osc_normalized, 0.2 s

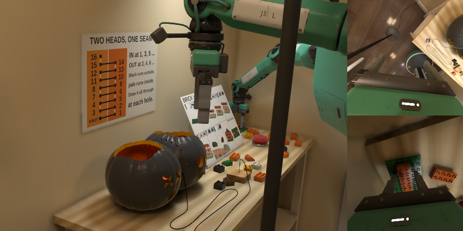R 252 -930 786, 1 0 -100, -82 57 -1, 49. L 566 417 1164, 0 0 -100, 0 -100 0, 110. Base. Camera 636 1219 1345, -2 -97 -24, -100 1 5

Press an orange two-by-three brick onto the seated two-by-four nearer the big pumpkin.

[-0.003, 0.001, 0.006, 0.000, 0.000, 0.000, 0.10, 0.000, 0.000, 0.000, 0.000, 0.000, 0.000, -1.00, 0.000, 0.000, 0.000]
